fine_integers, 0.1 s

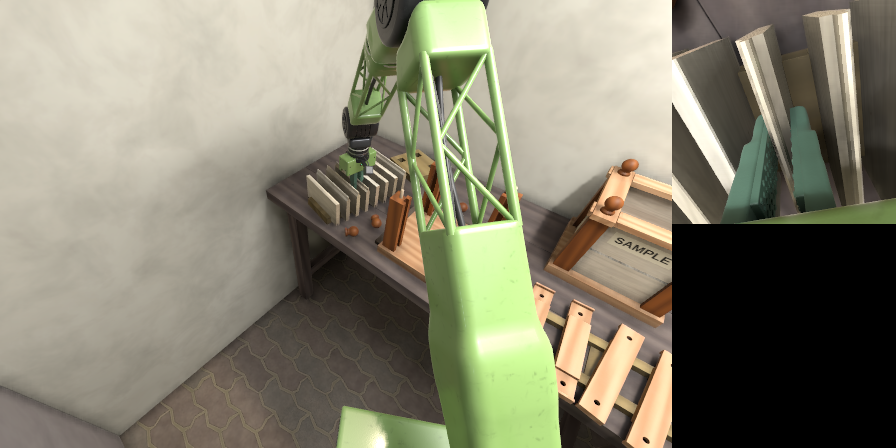R 834 280 65, 0 0 -100, -70 72 0, 12. Base. Camera 20 208 723, 69 12 -71, 17 -99 0
83404,27968,6477,-11803,29100,-13,1206,0,0,0

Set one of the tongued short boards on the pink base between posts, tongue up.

83404,27967,8077,-11821,29090,-1,0,3,-1,-4
